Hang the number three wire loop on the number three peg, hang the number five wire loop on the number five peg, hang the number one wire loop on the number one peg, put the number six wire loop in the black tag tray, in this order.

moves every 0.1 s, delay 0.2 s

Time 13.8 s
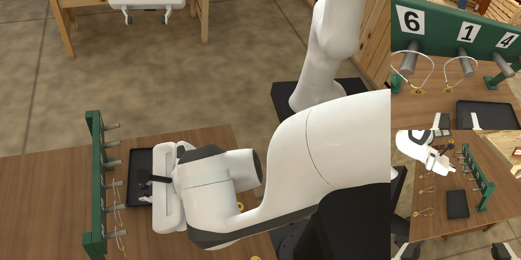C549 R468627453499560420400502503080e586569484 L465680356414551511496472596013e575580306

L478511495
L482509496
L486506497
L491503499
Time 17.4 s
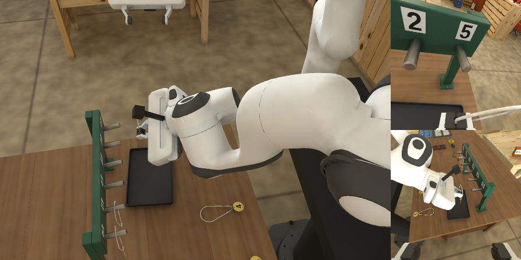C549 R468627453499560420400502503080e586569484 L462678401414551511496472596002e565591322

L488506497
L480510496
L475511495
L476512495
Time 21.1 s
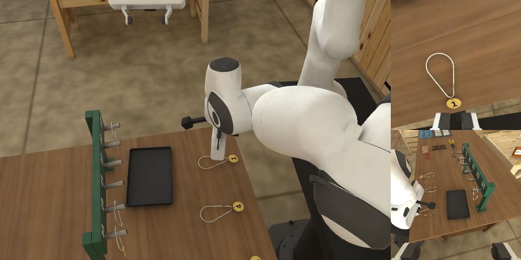C549 R468627453499560420400502503080e586569484 L518700410503600501513499599013e561594315

hold
L500505500
L499512499
L498519499
L498523498
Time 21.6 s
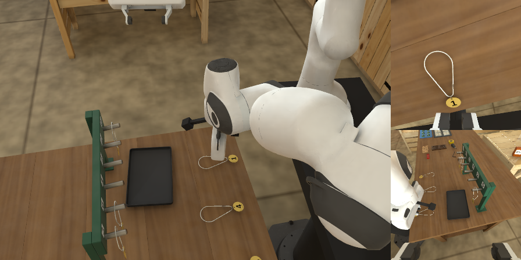C549 R468627453499560420400502503080e586569484 L518702410504600500513499599013e560595315

L499524499
L499522499501499500500
L499516499
L499511499
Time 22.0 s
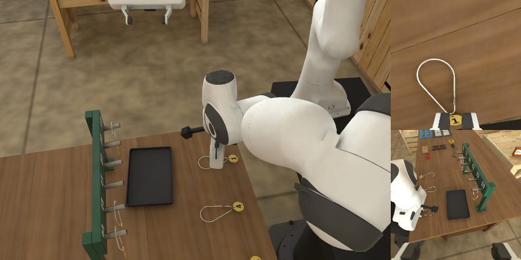C549 R468627453499560420400502503080e586569484 L518712410504600500513499599013e556600317

L500507500
L500504500
L500501500
hold
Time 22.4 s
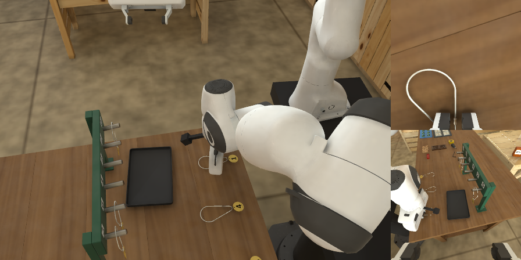C549 R468627453499560420400502503080e586569484 L517716409504600501512498599013e555602317

L500501500500500500487
hold
hold
hold
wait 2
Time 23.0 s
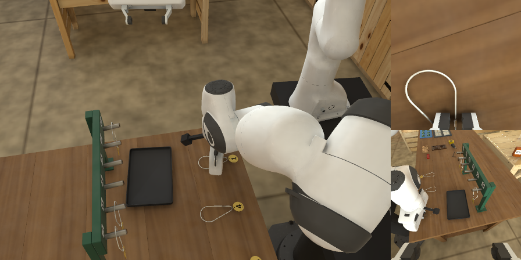C549 R468627453499560420400502503080e586569484 L517716409504600501512498599002e555602318

hold
hold
L500498501
L500493501
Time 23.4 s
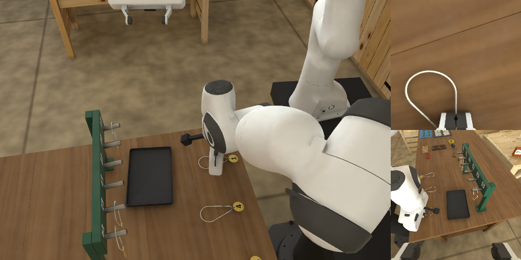C549 R468627453499560420400502503080e586569484 L517716409504600501512499599002e555602318

L500484500
L500477499500500501500
L496473496499500504500
L492471492498500509500
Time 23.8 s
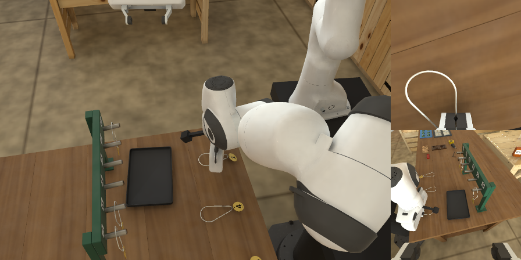C549 R468627453499560420400502503080e586569484 L517710409503600501512498599002e558598316

L484471484496500516500
L479473478495500522500
L473475472494500527500
L470477468494500530500e530478503
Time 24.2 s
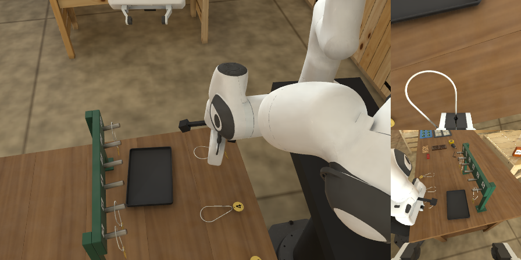C549 R468627453499560420400502503080e585569484 L511698403481598497511506599002e568587316

L467478465494499532500e525483502
L466480464494499532500
L466481464494500531500
L465482464494499531500
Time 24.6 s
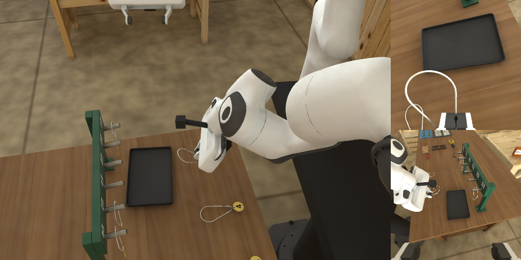C549 R468627453499560420400502503080e586569484 L497688388439578489504518598002e580579317

L465484463494499532500
L466484467493500532500
L467485469494500530500
L470488473495500527500
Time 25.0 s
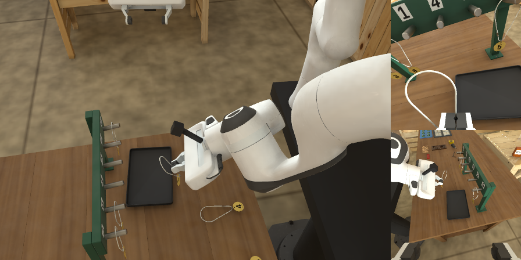C549 R468627453499560420400502503080e586569484 L482681373410541483493526596002e581578317

L478491480496500522500
L486495488497500515500
L494497495498499508500
L498500498499499503500
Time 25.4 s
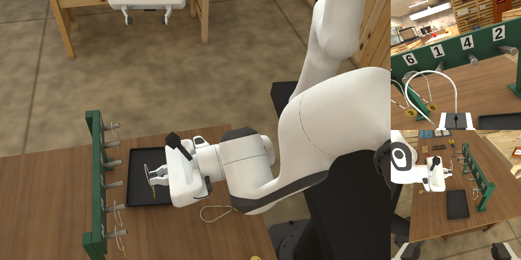C549 R468627453499560420400502503080e586569484 L471676363402508482485528595002e576581318

hold
hold
hold
hold
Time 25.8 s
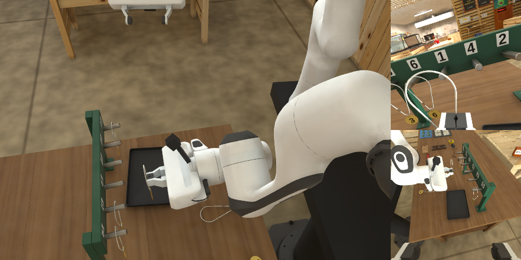C549 R468627453499560420400502503080e586569484 L471676363402507481484528595002e576582318

hold
hold
L496502499
L490505497
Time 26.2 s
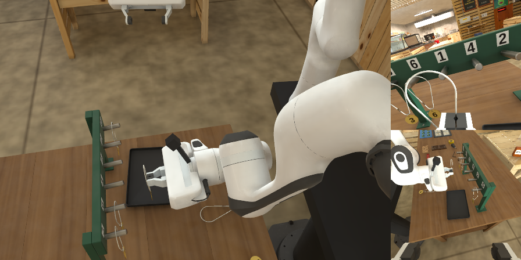C549 R468627453499560420400502503080e586569484 L471676363402507481484528595002e576582318

L483508495
L479509495
L478509495
L479510495
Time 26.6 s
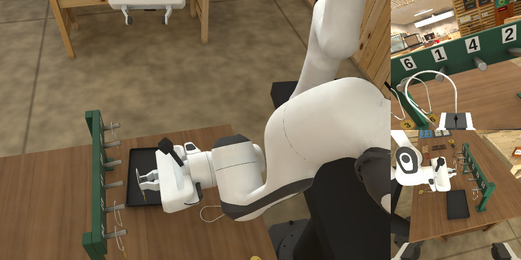C549 R468627453499560420400502503080e586569484 L463680362402507481483528595002e571585318

L483508496
L487507498e490508495
L490505498
L492504498
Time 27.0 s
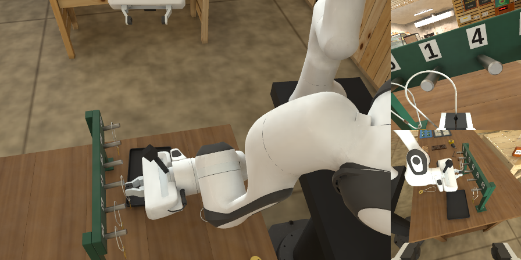C549 R468627453499560420400502503080e586569484 L456683360402507481483528595002e565590317

L494502499
L496502500500501499511
hold
L500500500500500500500
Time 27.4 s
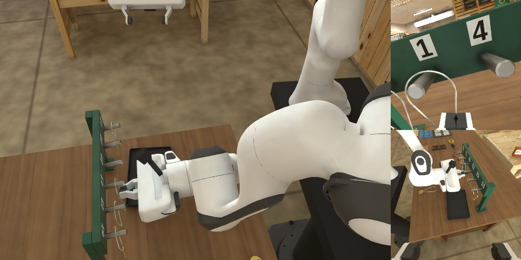C549 R468627453499560420400502503080e586569484 L454684359402507481484528595002e563592316

L500500500
hold
hold
hold
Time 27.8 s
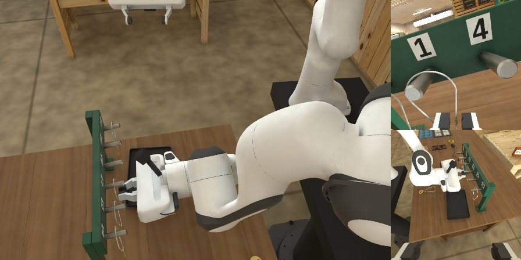C549 R468627453499560420400502503080e586569484 L454684359402507481484528595013e563592316

hold
hold
hold
hold
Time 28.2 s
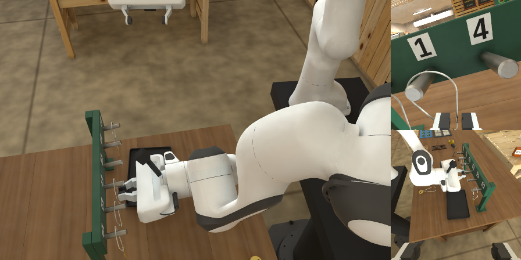C549 R468627453499560420400502503080e586569484 L454684359402507481484528595013e563592316

hold
hold
hold
hold
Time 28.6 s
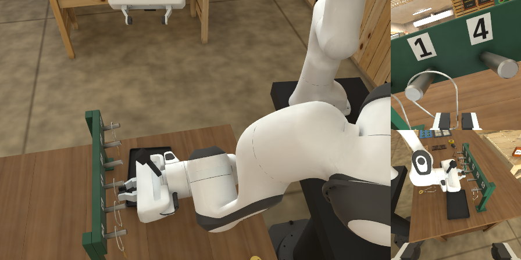C549 R468627453499560420400502503080e586569484 L454684359402507481484528595013e563592316

hold
hold
hold
hold
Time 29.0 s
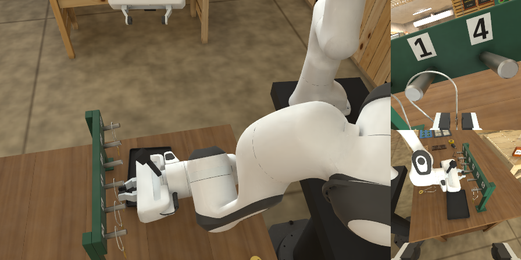C549 R468627453499560420400502503080e586569484 L454684359402507481484528595013e563592316

hold
hold
L504498501
L508496502
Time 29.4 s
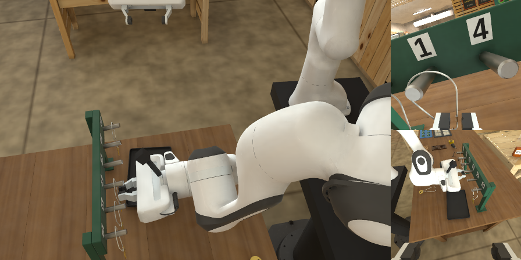C549 R468627453499560420400502503080e586569484 L454684359402507481484528595013e563592316

L515492503
L521491501502500499500
L525489496507501496500
L525489489512501494500
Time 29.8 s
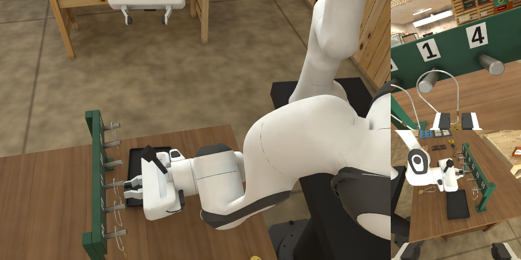C549 R468627453499560420400502503080e585569484 L462681360402509482485526596013e568588316

L522491479519501491500
L518495473525501488500
L512497469527499488500
L509499471526499487500
